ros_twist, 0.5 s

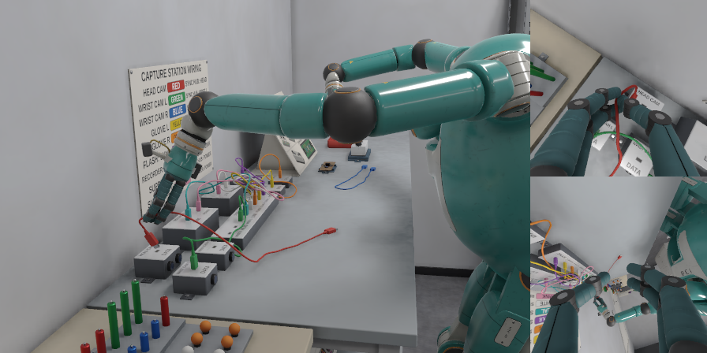R 415 -308 1005, -12 74 -67, -97 7 25, 23, tips 0 -21 145, 12 19 147, -12 19 147. L 686 395 945, 43 26 -86, 52 -85 1, 0, tips 0 4 146, 12 -5 148, -12 1 145. Base. Camera 201 1359 1275, 25 -94 -24, -97 -25 -3

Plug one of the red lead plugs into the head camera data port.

right_twist: {linear: {x: 0.000, y: 0.000, z: 0.000}, angular: {x: 0.00, y: 0.00, z: 0.00}}
right_gripper: {position: 0.023}
right_thumb: {thumb_x: 0.000, thumb_y: 0.000, thumb_z: 0.000}
right_index: {index_x: 0.000, index_y: 0.000, index_z: 0.000}
right_middle: {middle_x: 0.000, middle_y: 0.000, middle_z: 0.000}
left_twist: {linear: {x: -0.049, y: -0.024, z: 0.109}, angular: {x: -0.02, y: 0.04, z: 0.13}}
left_gripper: {position: 0.000}
left_thumb: {thumb_x: 0.000, thumb_y: 0.000, thumb_z: 0.000}
left_index: {index_x: 0.000, index_y: 0.000, index_z: 0.000}
left_middle: {middle_x: 0.000, middle_y: 0.000, middle_z: 0.000}
cmd_vel: {linear: {x: 0.000, y: 0.000}, angular: {z: 0.000}}
